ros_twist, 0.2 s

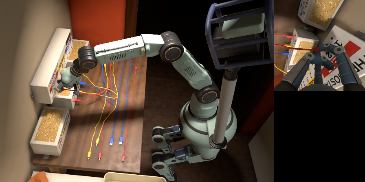R 672 130 199, 55 -2 -84, 83 -4 55, 17, tips 0 28 102, 11 -1 142, -11 0 142. Base. Camera 346 938 1129, -2 -67 -74, -100 -5 7

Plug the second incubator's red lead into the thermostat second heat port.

twist: {linear: {x: 0.011, y: 0.000, z: 0.001}, angular: {x: 0.00, y: 0.00, z: 0.00}}
gripper: {position: 0.019}
thumb: {thumb_x: 0.000, thumb_y: 0.000, thumb_z: 0.000}
index: {index_x: 0.000, index_y: 0.000, index_z: 0.000}
middle: {middle_x: 0.000, middle_y: 0.000, middle_z: 0.000}
cmd_vel: {linear: {x: 0.000, y: 0.000}, angular: {z: 0.00}}
